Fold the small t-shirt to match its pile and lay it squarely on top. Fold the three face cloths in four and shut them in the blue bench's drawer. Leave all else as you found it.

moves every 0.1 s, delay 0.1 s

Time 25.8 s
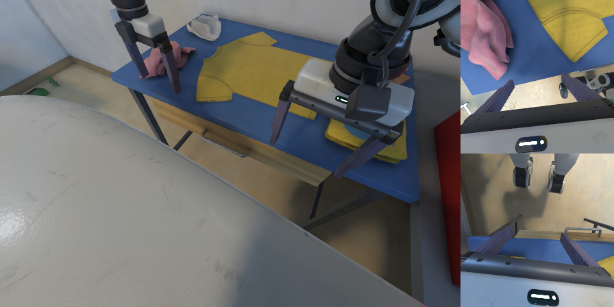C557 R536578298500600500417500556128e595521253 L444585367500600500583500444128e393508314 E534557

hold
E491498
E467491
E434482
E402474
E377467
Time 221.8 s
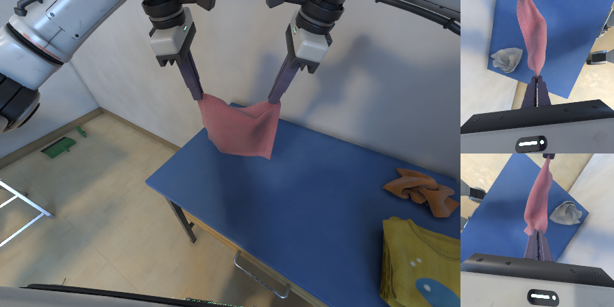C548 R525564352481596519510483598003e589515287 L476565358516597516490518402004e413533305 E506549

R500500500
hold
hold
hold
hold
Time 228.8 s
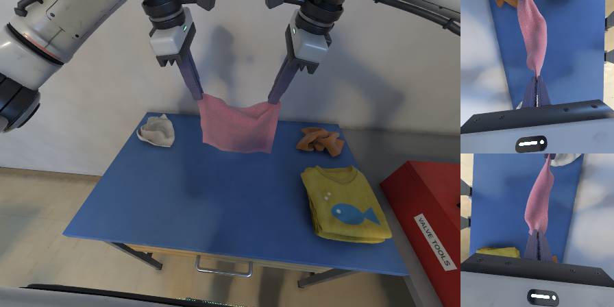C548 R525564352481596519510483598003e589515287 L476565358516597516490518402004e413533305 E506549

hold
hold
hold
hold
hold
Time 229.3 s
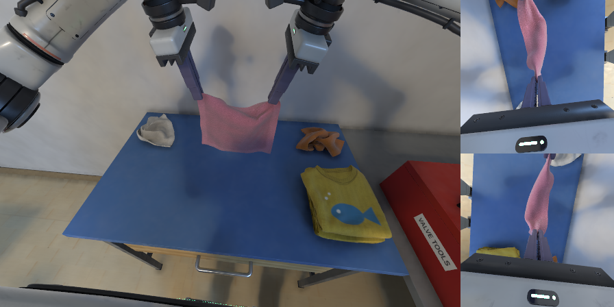C548 R525564352481596519510483598003e589515287 L476565358516597516490518402004e413533305 E506549

hold
hold
hold
R503507508501500499500 L499507508502500501500
R505513516503501497500 L499513516503500501500
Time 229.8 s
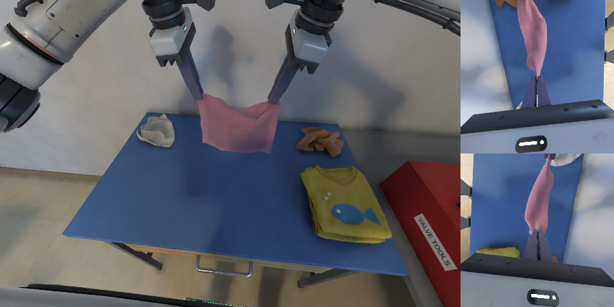C548 R525565353481596519510482598003e589515287 L476565358516597516490518402004e413533306 E506549

R506517519504501496500 L499517519504500501500
R506517518504501496500 L498516519504500501500
R506516516504501497500 L498515516504500501500
R506517513504501497500 L498517513504500501500
R504519508504501498500 L498519508505500501500
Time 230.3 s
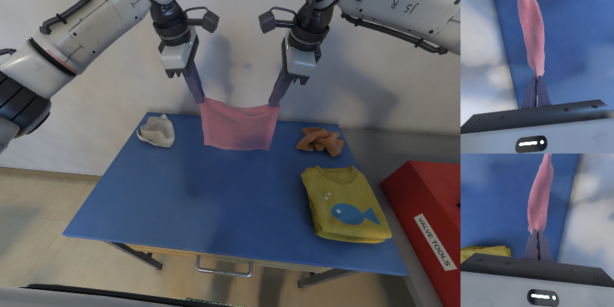C548 R528574362488596526510476596003e586518289 L476574367514596523490524403004e414536306 E506549

R502520502504500499500 L498520502504500500500
R502520496504500500500 L498521495504500499500
R501521491503500500500 L498520492504500499500
R499519487502500500500 L498519487
R499518484502500500500 L497518484501500500500
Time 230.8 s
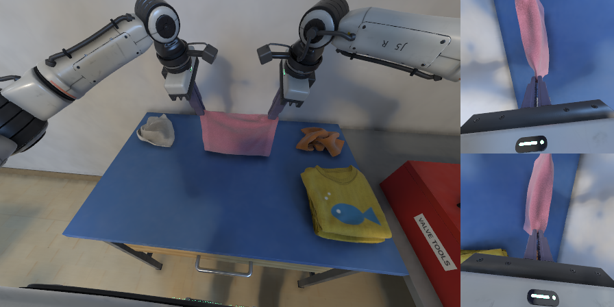C548 R529585361489594532510469595003e591522288 L474585366514594530490531406004e408544304 E506549

R499517481 L498517481
R498516479501500500500 L498516479501500500500
R498515478 L497516478
R498516478501500500500 L498516478501500500500
R498516479 L499515479e488506492
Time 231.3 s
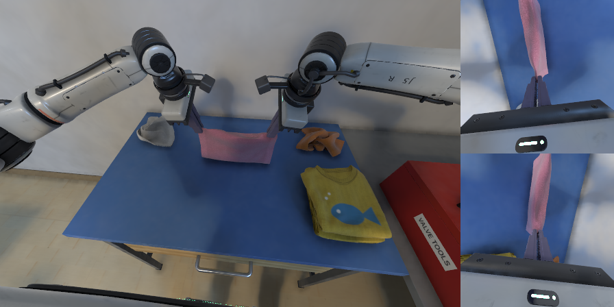C548 R528594350489593534510467594003e597525285 L473594355514594532490533406004e401550299 E506549

R498515479 L498515479e488504492
R498514478 L497514478
R498513477498500500500 L497514477498500500500
R498513477e503502498 L498513478498500500500
R497513478498500500500e503500498 L498513478497500501500
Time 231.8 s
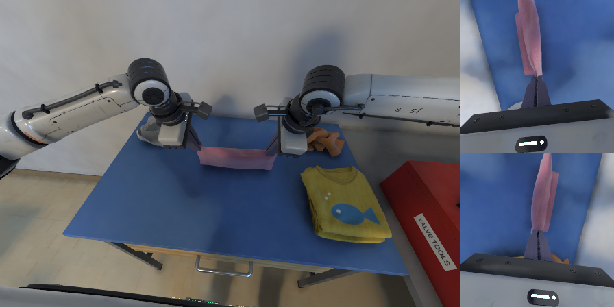C548 R527601338489594534510467594003e601528283 L472602344514594531491533406004e395553295 E506549

R497513478497500500500 L498512477
R498512478497500500500 L498512477497500500500
R499513477497500500500 L497512477497500500500
R498513477 L497513477497501500500
R497512477498500500500 L498513477
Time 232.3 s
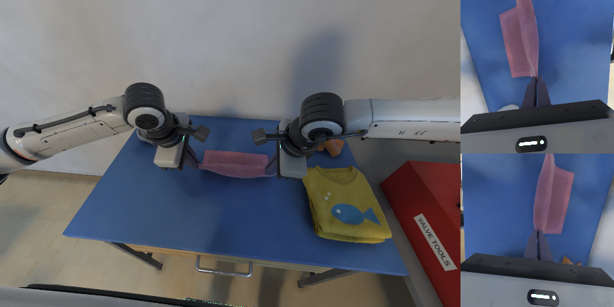C548 R526609326489595529510472595003e603530282 L471608331513595527491528405004e391556291 E506549

R497511477497500500500 L498512477497500501500
R498511476496500501500 L498510477496500501500
R498510476495500501500 L498509476495500501500
R498509476494500500500 L497510476494500501500
R497509476494500500500 L497509476494500501500
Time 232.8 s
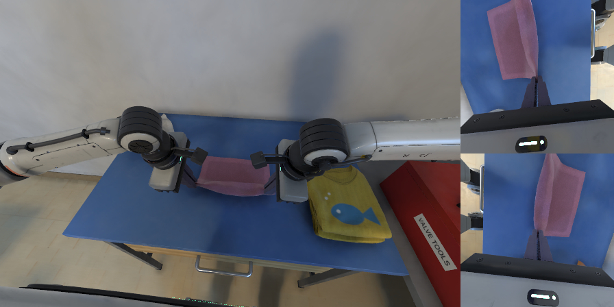C548 R524614313488597523510478597003e604533281 L469614318512597521490522403004e389559288 E506549

R497509476494500500500e499502501 L497509476494500500500
R498509475495500501500e499501500 L497509475494500500500
R498508476495500501500e501504499 L498508476495500501500
R498508478495500501500 L498508477495500501500
R499505486496500500500 L499505486
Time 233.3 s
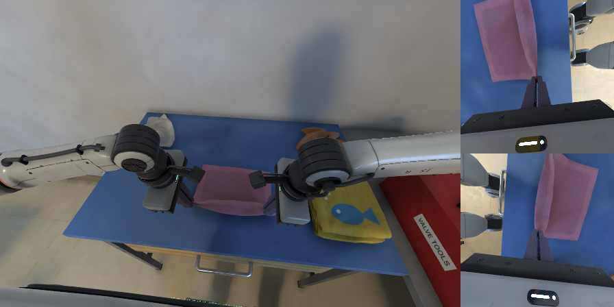C548 R523619300487598514510487599003e604535281 L468619305511599511490513401004e387561286 E506549

R499502495
hold
L500500500
hold
hold
R501496505498500501500 L500495506498500501500
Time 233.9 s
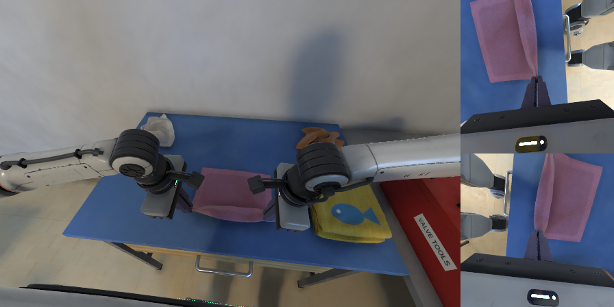C548 R523620297487599512510490599003e604536281 L468620303511599509490511401004e386562285 E506549

R502493510496500503500 L500491512496500502500
R503492512495500503500 L501489516495500503500
R503492513496500503500 L501490517495500503500
R502493515496500503500 L501491519495500502500
R502494517495500503500 L501493520495500501500
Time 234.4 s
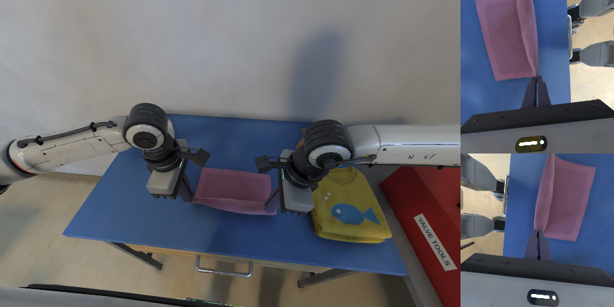C548 R524616303483598505510497599003e606535279 L468615310507600502490502401004e391560290 E506549

R503497519494500503500 L501495521495500500500
R503498520495500503500 L501497523495500501500
R503501521496500502500 L501501524496500501500
R503504522497500502500 L502505524497500500500
R503507521497500503500 L502508523497499500500
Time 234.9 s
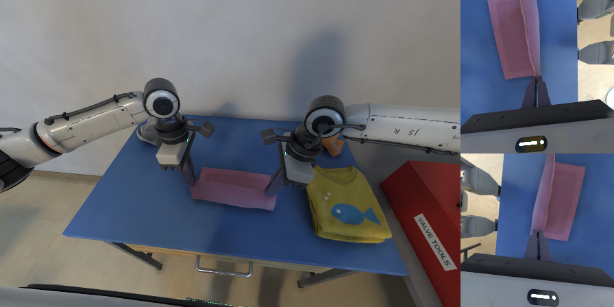C548 R525615314478597496510507599003e605536280 L469614322506600492489493401004e397558295 E506549

R503509520497501502500 L502511522497500501500
R503512519 L502514521
R502514517500500500500 L501515520500500500500
R501515516 L501517517e507501503
R502514514 L502517515
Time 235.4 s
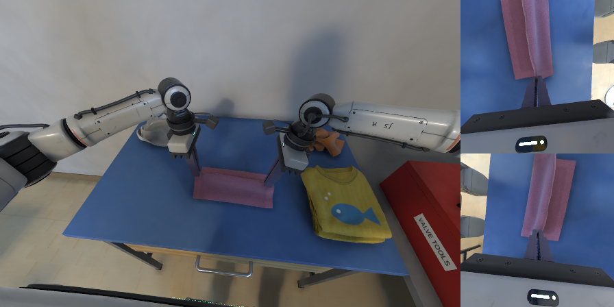C548 R527621324475597493510510599003e601541283 L470621334506599488490489401004e404560298 E506549

R502509508 L501510510
hold
R500500500
hold
hold
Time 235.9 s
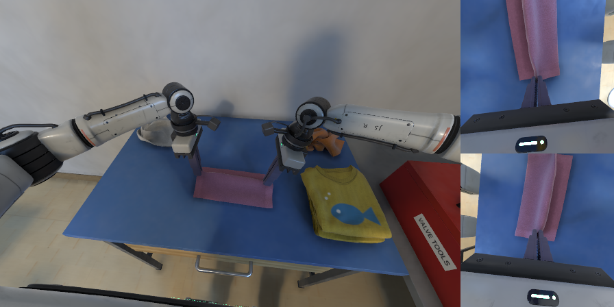C548 R527625327475597493510510599003e599543284 L470624337506599489490490401004e406560299 E506549

R501503503 L500503503501500500500
R501505506501500500500 L501506506
R501506507502500500500 L501507508502500500500
R502506507503500500500 L501506508503500500500
R502506505503500500500 L501507506503500501500
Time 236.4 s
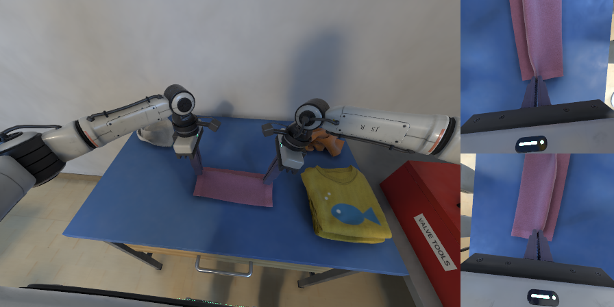C548 R528627330475597495510508599003e599544284 L471627339506599492490492401004e407561299 E506549

R501507504503500501500 L501508504503500503500
R501508504504500502500e504502497 L500509503504500504500
R501508503504500502500e506500496 L500509503504500503500
R501508502503500501500 L500509502503500502500
R500507501502500500500 L500510501502500502500
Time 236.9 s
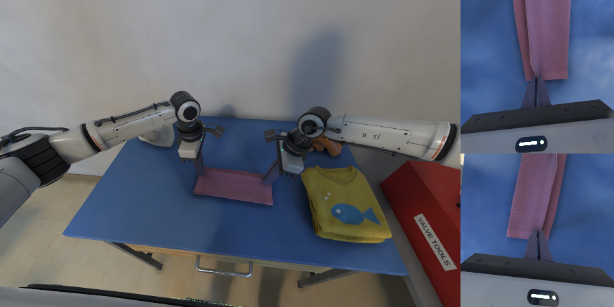C548 R528630332473596501510501599003e600545283 L471630342502600498490499401004e409561300 E506549

R500505501 L499509499501500502500
hold
hold
hold
R501499499507500499500 L499499498506500500500
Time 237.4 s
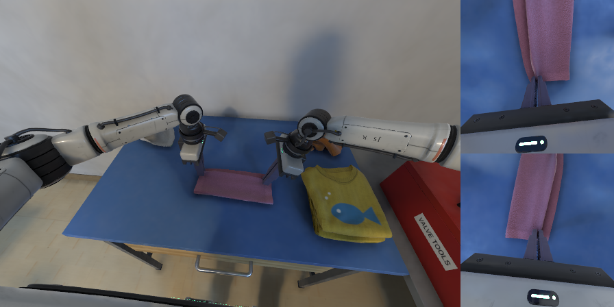C548 R528631332472596503510500600003e601545283 L471632342501600500490500401004e409562300 E506549

R501495498513500498500 L498495497513500499500
R501492496516500498500 L498492496516500499500
R501491497516500498500 L499491497516500499500
R501493499515500498500 L500493499515500499500
R500495501514500499500 L499496500514500498500
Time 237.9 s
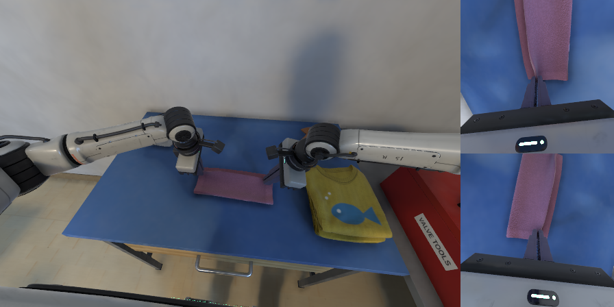C548 R528628331475593527509475596003e607542278 L471628341502597525490525404004e401562295 E506549

R500496501514500499500 L499497501514500498500
R500497500514500498500 L499496501514500499500
R501497501514501498500 L500496500514500499500
R501496501514500498500 L500496500514500499500
R500495501514500498500 L500496500514500499500
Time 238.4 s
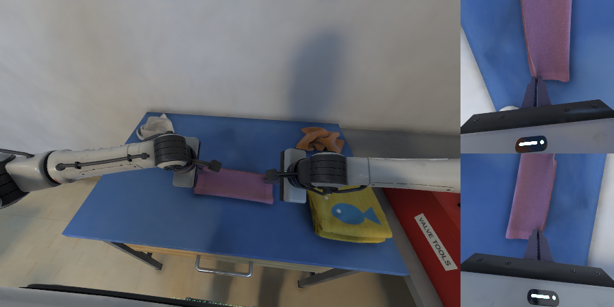C548 R528626331478583552508449585003e611547274 L471626341505586551491551415004e394565290 E506549

R501495501513500499500 L499495501513500499500
R500497501508500499500 L499497500508500499500
R500499500 L500499500
R500500500501500500500
hold
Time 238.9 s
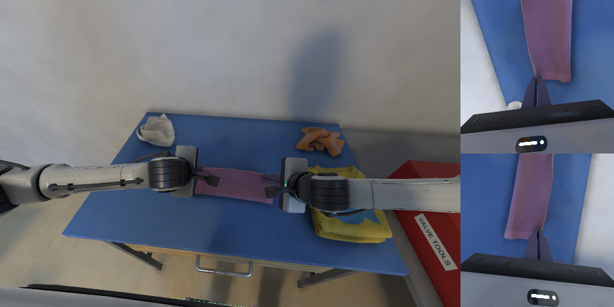C548 R528624331479576562508438578003e612551272 L471625341507579561492562422004e392567287 E506549

hold
hold
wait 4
R501503503496500500500 L500503502496500501500
R501506506492500500500e495490507 L500506504493500501500
R501507508491500501500e494488508 L501507505491500501500
